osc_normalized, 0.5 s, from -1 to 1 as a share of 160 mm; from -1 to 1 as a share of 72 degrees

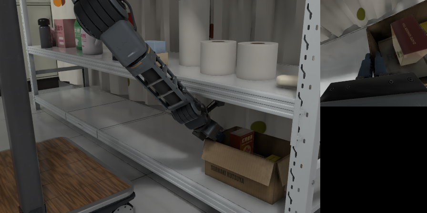R 686 -318 231, 78 12 -61, -1 -98 -21, 13. Camera -89 -991 631, 59 76 -28, 78 -62 -2

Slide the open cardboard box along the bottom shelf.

[0.006, 0.000, -0.001, 0.000, 0.002, -0.003, 0.11]
